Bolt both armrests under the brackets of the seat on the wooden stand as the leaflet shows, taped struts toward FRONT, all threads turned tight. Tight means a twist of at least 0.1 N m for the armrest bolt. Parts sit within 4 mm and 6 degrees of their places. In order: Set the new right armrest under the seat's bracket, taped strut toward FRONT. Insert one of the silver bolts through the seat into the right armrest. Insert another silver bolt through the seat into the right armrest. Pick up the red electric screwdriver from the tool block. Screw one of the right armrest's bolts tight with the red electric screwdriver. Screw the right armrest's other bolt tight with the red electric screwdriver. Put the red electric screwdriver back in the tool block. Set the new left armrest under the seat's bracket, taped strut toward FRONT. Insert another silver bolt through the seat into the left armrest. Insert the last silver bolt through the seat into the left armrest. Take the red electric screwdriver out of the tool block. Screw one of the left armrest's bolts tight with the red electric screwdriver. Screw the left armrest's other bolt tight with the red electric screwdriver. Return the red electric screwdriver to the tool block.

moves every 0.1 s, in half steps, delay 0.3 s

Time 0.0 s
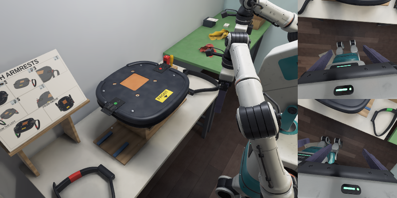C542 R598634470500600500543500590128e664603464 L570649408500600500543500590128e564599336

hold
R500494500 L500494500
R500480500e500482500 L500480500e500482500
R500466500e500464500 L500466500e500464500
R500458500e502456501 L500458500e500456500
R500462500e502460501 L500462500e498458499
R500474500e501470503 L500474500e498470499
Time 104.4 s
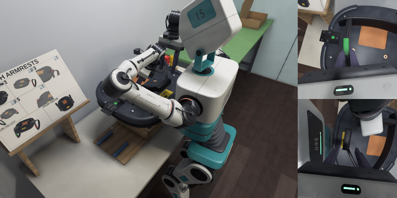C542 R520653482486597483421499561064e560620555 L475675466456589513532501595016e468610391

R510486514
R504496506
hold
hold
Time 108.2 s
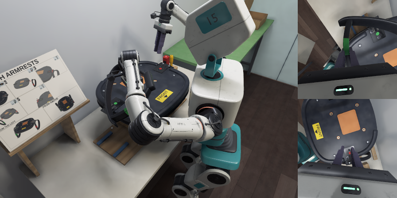C542 R505658536477595479458510590028e575641570 L476668420503600504446498584016e493620347

R456554582501506503500 L493488477513474481500
R454556580501502503500 L496496475513474481500
R454556580503502503500 L499512470511474479500
R452556579503502503500 L506528464514478477500
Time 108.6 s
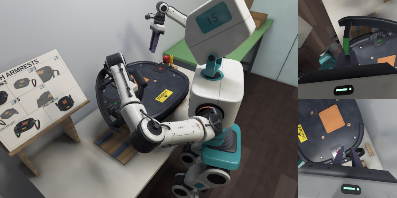C542 R496668555475595480466511594028e577645571 L475665415518598512429504570016e494623342

R452556579 L514548458516480478500
R455556578503502505500 L520562454516480478500e534556436
R458558575503506505500 L523570451516480476500e539558439
R463562568503510503500 L520574454519482475500e539562446
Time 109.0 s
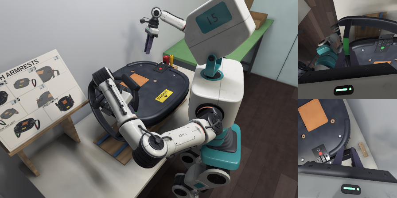C542 R488680571474595481467510594028e573647571 L475670408531592523420512559016e495629336

R468564557503516503500 L508574465519486475500
R475568549505522504500 L492570478520490477500
R484572541505528504500 L475566498522494480500
R493574534505534504500 L461562516523498480500
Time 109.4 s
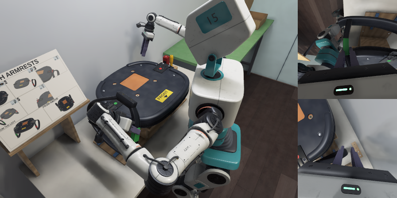C542 R480695588471594483475509596028e565651569 L479689397546579541416524549016e504645321

R496576530506536502500 L447560533526500479500
R499576529504538501500e521518507 L435558542527502482500
R499576527503538503500 L435556544526502485500
R501574528503536503500 L441550544522502486500e434566590
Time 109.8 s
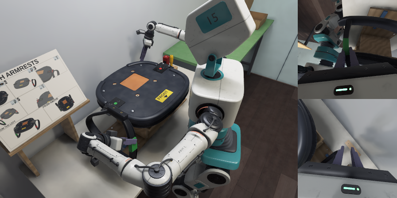C542 R478711596467594495498505600028e569658570 L472703400559560554421532552016e496651327

R501576528504536501500 L451542545516502491500e451570585
R501576530504538501500 L462536544509502497500e467562573
R501576528505538504500 L472528539506500502500e478544560
R503576528506536502500 L478524535503500503500e483534551
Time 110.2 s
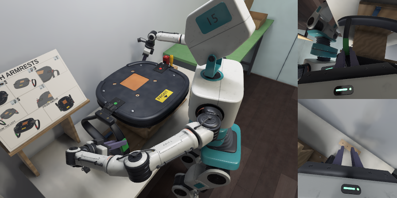C542 R478728602467594506527503596028e571662571 L459715410567542561426534558016e482665346

R504572527504534501500 L485514527e488522536
R502566524504532501500 L490508516
R503546518504524501500 L496500507
R503528509502514501500
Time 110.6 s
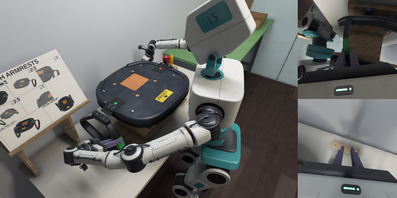C542 R479745608469593518552500585028e569667570 L454721417568541561426533559016e479673358

R503512505
R499502502500502500500
hold
hold
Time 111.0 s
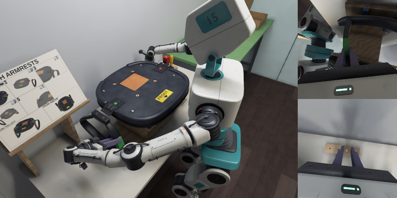C542 R479752611471593523562499578028e566670569 L454721418567541561426533559016e479674360

R502500501
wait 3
R500508500 L499500502
R500516500 L501502503
R498522499 L503506505503498503500
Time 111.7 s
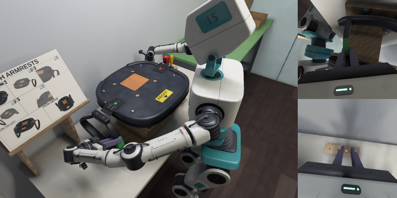C542 R479752611471593524562499578028e566670569 L454721418567541561426533559016e479673360

R498524499 L504508508501496503500
R501518498 L504510508501496504500
R500512500 L506508508501498504500
L509504511501498503500
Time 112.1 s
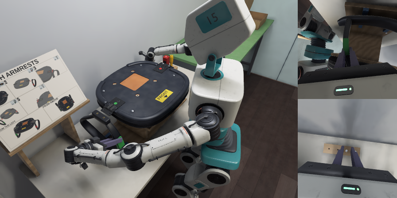C542 R479756611472593523562499578028e564672568 L454723419567541562426533558016e479674358

R500500500499500502472 L511500516
L513498519
L513498519
L511498516
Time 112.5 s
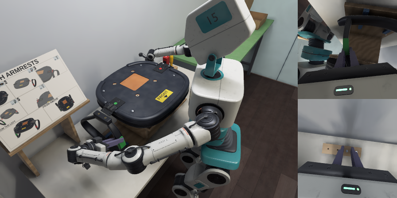C542 R479759611472593523562499578028e564673567 L455724421565543563424533556016e480674356

L511498516
L509498516
L509498511
R500500500 L506496508
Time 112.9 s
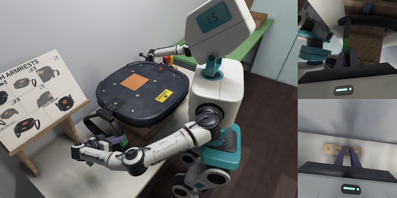C542 R479758611471593523563500578010e565673568 L459725425565542563424533556016e481674354

L503496505e501512496
hold
hold
hold
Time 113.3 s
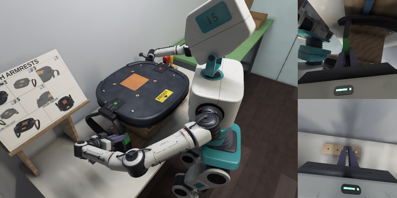C542 R479758611471593523563500578010e565673568 L461724427565542563424533556016e481675353

R500492500
R501482498
R499468497
R494456494500498500500
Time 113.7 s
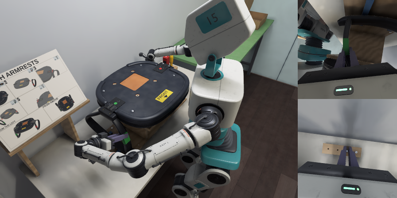C542 R479758611471593523563500578010e565673568 L461724427565542563424533556016e481676353

R479438476499488502500
R462424456498480506500
R453416444497478508500e499468504
R453416444497476508500
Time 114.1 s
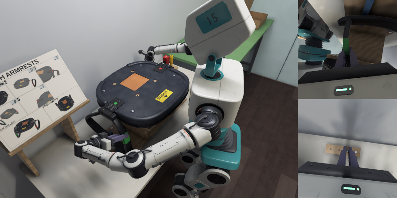C542 R477748609469593522559500580010e566669569 L461724427565542563424533556016e482676353

R453418444498476506500
R451418444496476507500
R451416444497476508500
R455416445497476508500
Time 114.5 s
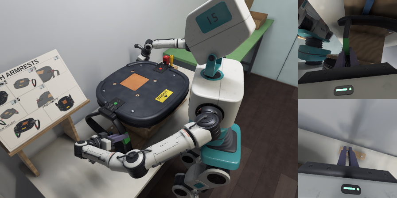C542 R467732598462591516546504589010e566664569 L461724427565542563424533556016e481676353

R453416444497476508500
R453416444498478506500e465470486 Le501502496
R453416444498478506500e464464482
R455416445497476508500
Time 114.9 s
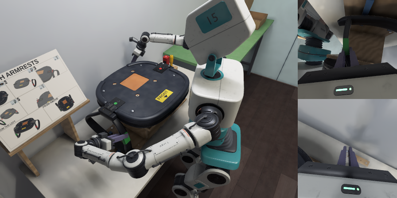C542 R455711585454589505527508596010e560659568 L461724427565542563424533556016e482676353

R456422441497478508500
R460428436498480506500
R465438427500482506500
R471448416500484506500
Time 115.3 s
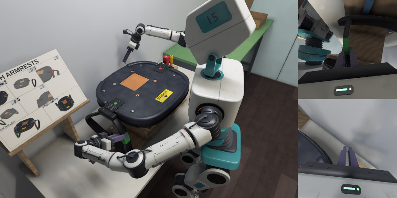C542 R445693572450586495509511599010e552652563 L461724427565542563424533556016e482676353

R478460408501488504500
R482468401499490502500e477480482
R484472398499492502500
R486472396501492503500
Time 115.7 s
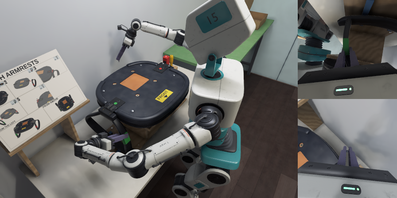C542 R438682555447584490497510599010e545648559 L461725427565542563424533556016e482676353

R486474396501490503500
R486474396501490503500
R486476396499492502500e469478466
R486476396500492500500
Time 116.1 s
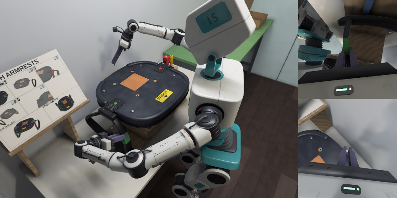C542 R435676532447584487491509599010e540644554 L461724427565542563424533556016e482676353

R487476394502490501500
R489480395502490501500
R491488396502488501500
R494496397504484499500e466484444
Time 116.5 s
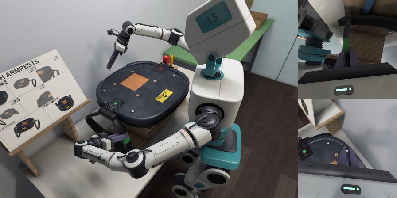C542 R431671512448584484485509598010e534641548 L461724427565542563424533556016e482676353

R499508396508482496500e466486438
R503518396506478494500e467492436
R505526396507476492500
R507528397509476492500
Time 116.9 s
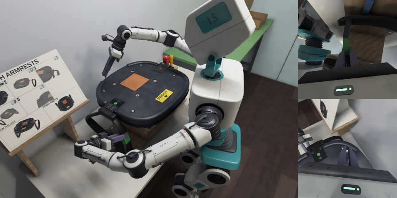C542 R429670486451585482473505596010e524637533 L461725427565542563424533556016e482676353

R508528395509476492500
R507528397509476492500
R505530403509476492500
R506530413508480494500
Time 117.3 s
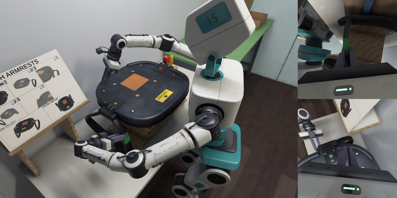C542 R430676463461589479456502590010e517637516 L461724427565542563424533556016e482676353

R505530442506486496500
R501528473
R501524492500498500500
R501516498
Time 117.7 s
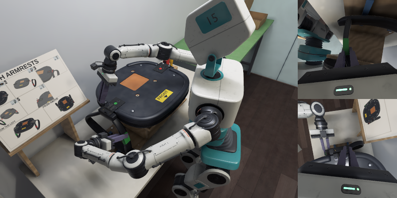C542 R431683445469593479443500582010e514639498 L461724427565542563424533556016e482676353

R500508500
hold
hold
hold
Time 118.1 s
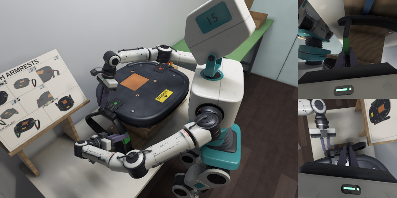C542 R431687444469593479442500582010e513641498 L461724427565542563424533556016e482676353

R500500500
R500502500
R500506500
R499508502
R499508502
R500508500
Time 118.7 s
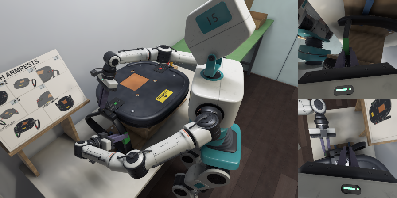C542 R431687444469593479442500582010e513642498 L461724427565542563424533556016e482676353

R500508500
R500508500
R502506501e501496504
hold
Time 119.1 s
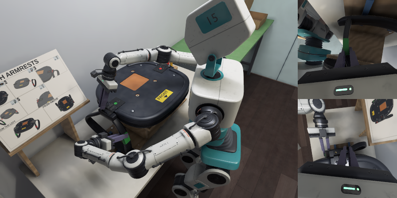C542 R431689444469593479442500582010e513643498 L461724427565542563424533556016e482676353

hold
hold
R500500500500500500510
R500500500500500500509
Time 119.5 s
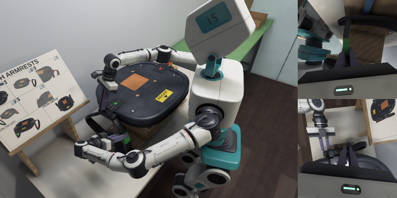C542 R431690444469593479442500582010e513642499 L461724427565542563424533556016e482676353

hold
hold
R500498500
R501484498
R502470501 L500500500500500500528
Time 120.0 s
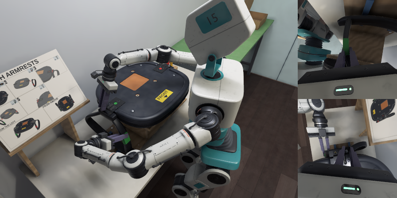C542 R431690444469593479442500582019e513642499 L461724427565542563424533556016e482676353

R504458514499504502500
R503456535497510501500
R503468566497518503503
R503482592494524506504
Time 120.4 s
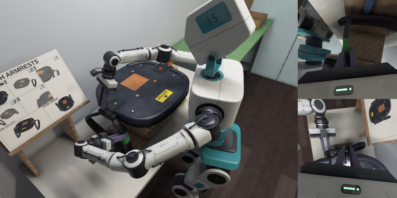C542 R431684445468593479443500582019e514640499 L461724427566542563425534556025e481676353

R504488607493528508500e523496609
R504490607494530506500e531494597 L498500499
R507488606494530506500 L489492488
R507490606492528506503 L477484475
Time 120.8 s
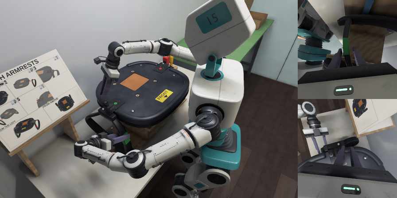C542 R432680460462591481456500590023e516639512 L461724427565542563424533556044e482676353

R506494608492526504500 L465472459499500502500
R506496608495526503500 L465462446496500505507
R509498604495524503500e543502561 L492458442488500511500
R511502605496520501500 L524456447482500517513
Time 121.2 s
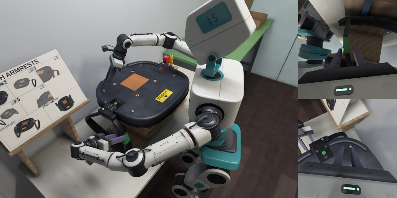C542 R434677487453587486479504598026e526639536 L456721422565543563424533556044e481675355

R513506606496518501500 L543458453478500520500e544444407
R515510606496516499500 L545462460479500518503
R515512606496516499500 L535474472485502514500
R514514604496516499500 L521484482491502509500
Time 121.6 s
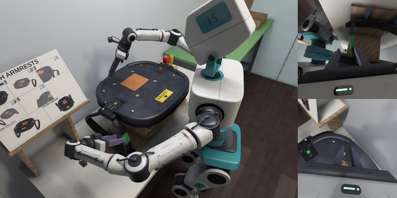C542 R436678510449586491495508600026e535641548 L458712411559557557420530552057e486665340

R514514604496514499500 L509492491
R513512606496516499500e533508528
R513512606496516499500e532504523
R514512604496516499500e527506520
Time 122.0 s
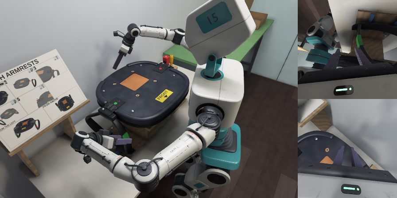C542 R440680533449586494506511599026e543645557 L464707406554566552418527550060e491660332

R517518601499516497500e528510518
R520524597499516497500
R525536589499516497500
R530548580499516497500
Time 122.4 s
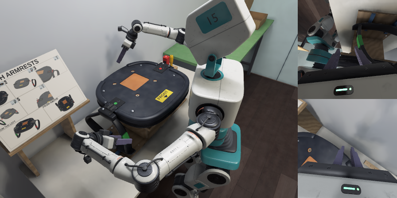C542 R444683556450586497519514597026e550646561 L464707406554566552418528550060e491660332

R537562573501516496500
R541570566504516495500
R542576563504516493500
R545578561503516492500e531520515
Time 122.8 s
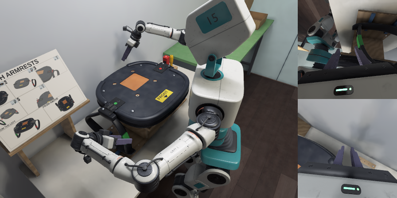C542 R451694574452588502530514594026e556651566 L464707406554566552418528550060e491660332

R545578561502514494500e534518513
R545578560504516495500
R545578560504516493500
R545578560503516492500
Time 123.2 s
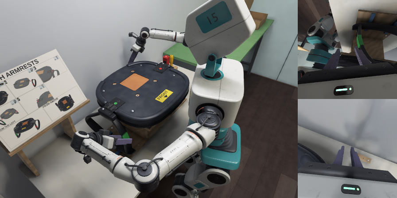C542 R460711587457590510542510590026e564656569 L464707406554566552418528550060e491660332

R547578562502516494500
R545578561504516495500
R545576561504516493500
R544576559504516493500
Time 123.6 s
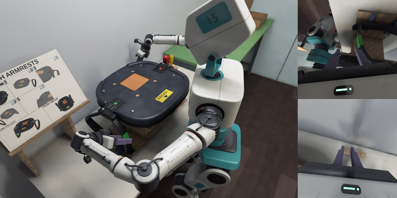C542 R471728601463591516553506585026e569662570 L464707406554566552418528550060e491660332

R542574556502514494500e499518497
R540566551501512496500
R527546539503510497500
R518530523503506497500
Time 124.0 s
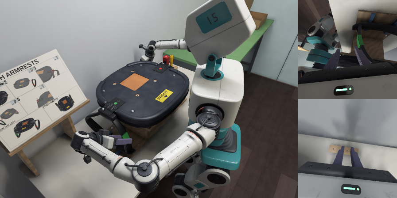C542 R479743612469592522562502579026e569666570 L464707406554566552418528550060e491660332

R507512511
R503504503500502500500
hold
hold
